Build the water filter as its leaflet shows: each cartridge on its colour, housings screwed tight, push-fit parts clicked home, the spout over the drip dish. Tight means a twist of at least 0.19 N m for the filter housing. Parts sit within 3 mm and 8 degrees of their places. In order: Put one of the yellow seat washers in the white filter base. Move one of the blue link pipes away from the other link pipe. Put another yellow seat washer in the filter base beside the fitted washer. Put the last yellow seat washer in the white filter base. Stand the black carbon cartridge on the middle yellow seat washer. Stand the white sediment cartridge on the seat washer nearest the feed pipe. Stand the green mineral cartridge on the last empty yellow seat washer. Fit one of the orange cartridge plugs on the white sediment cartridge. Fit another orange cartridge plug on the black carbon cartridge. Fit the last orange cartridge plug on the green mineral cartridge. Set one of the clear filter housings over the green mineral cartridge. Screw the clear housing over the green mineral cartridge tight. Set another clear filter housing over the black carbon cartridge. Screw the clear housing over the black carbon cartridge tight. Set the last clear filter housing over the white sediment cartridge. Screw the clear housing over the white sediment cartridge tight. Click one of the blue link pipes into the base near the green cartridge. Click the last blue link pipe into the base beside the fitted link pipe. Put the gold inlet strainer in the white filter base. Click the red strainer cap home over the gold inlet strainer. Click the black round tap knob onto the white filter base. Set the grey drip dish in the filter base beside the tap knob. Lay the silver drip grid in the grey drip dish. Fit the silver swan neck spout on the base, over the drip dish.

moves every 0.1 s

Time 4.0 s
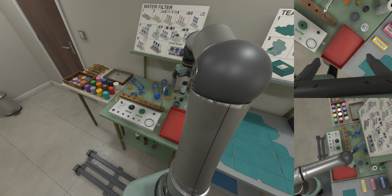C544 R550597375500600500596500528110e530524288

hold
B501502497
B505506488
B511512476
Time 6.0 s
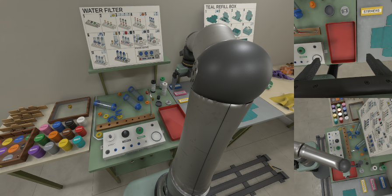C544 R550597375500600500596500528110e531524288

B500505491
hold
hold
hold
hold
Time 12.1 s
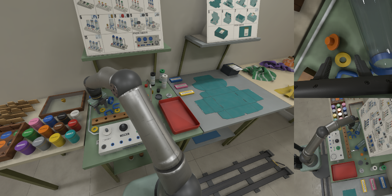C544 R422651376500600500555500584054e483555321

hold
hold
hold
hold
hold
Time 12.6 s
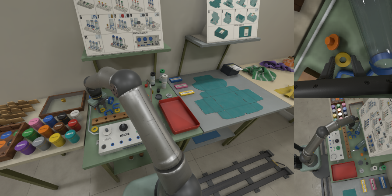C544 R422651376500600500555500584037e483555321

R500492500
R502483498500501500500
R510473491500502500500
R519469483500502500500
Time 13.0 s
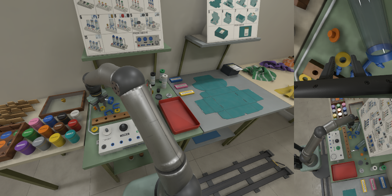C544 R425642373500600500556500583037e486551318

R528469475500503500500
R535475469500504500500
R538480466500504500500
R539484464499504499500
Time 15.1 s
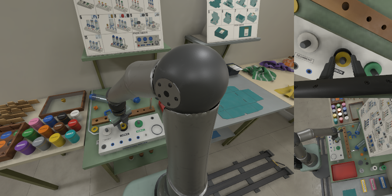C544 R466640337499600500568500573037e515525284

R500505500
R500502500
hold
hold
R500500500500500500509
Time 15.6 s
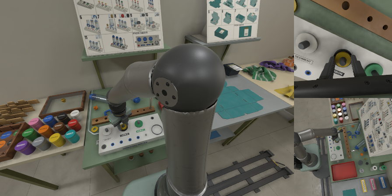C544 R466641337499600501568500573037e514525285

hold
hold
hold
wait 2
R499493502500499500500
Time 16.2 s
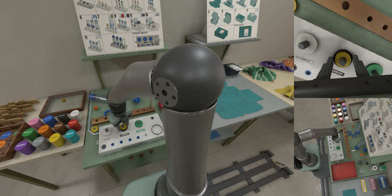C544 R466640337499600500568500573046e514525285

R497487507500496500496
R494488519500488500500
R490492531500480500495
R487494540500475500500
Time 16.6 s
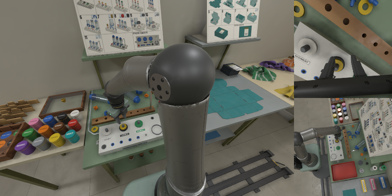C544 R462635347499600500550500587037e513526289

R485494544500471500495
R484495546500470500500
R484495546500470500496
R485495546500471500500
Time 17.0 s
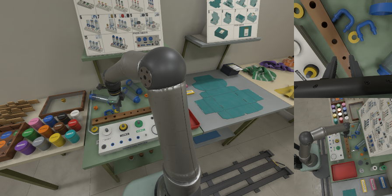C544 R456633367500600499506501600028e508532304

R486496544501472500500
R488503534501478500500
R492509523501485500500
R496508512500492500500
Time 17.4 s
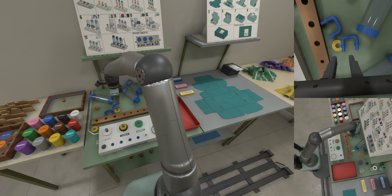C544 R451635381500600500477500597028e505540316

R499503503500498500497
hold
hold
hold
hold
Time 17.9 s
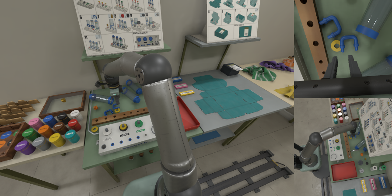C544 R451635381500600500476500597025e504541317

R500512500
R500524500500499501500
R500528500
R501523500
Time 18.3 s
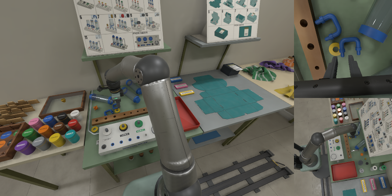C544 R451644381499600500475500597025e503543320

R501517500
R500510500
R500505499
hold
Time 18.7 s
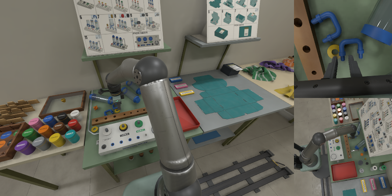C544 R451648381499600500475500597025e503545321

hold
R500500500500500500475
hold
hold
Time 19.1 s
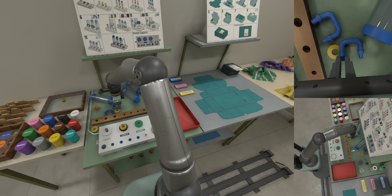C544 R451648381499600500475500597008e503545321

hold
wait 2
R500494500
R500486500500499500500
R502479501500497501500
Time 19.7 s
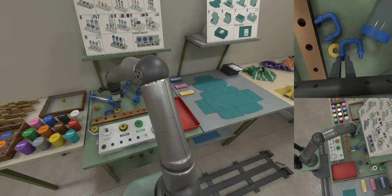C544 R451644381499600500474500597008e503544321

R505476503500493501500
R510484505501483502500
R514496507501474503500
R517503509501471504500
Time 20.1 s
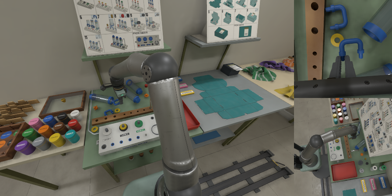C544 R456639383495600500447498585008e509541320

R517505509502471504500
R517504508503470504500
R517504508503470503500
R517505509503470503500
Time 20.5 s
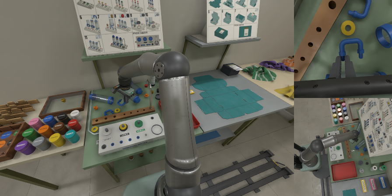C544 R464641387490599501415491552008e518542322

R516505508503471503500
R514508507503477503500
R510511505502484502500
R505508502501491501500
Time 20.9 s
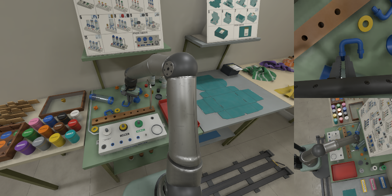C544 R469645390486599500404486523008e525543326

hold
hold
hold
R500506500
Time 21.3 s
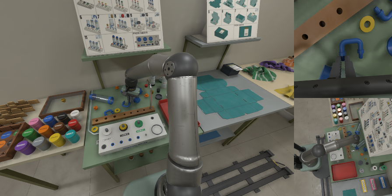C544 R469645390486599501403486522008e525544326

R500512500
R500512500
R500508501
R500504501
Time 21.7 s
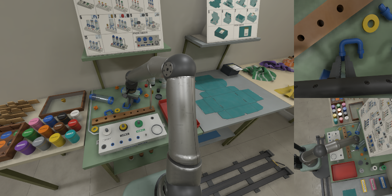C544 R469650390486599500403486522008e525545328

hold
hold
R500500500500500500510
R500500500500500500509
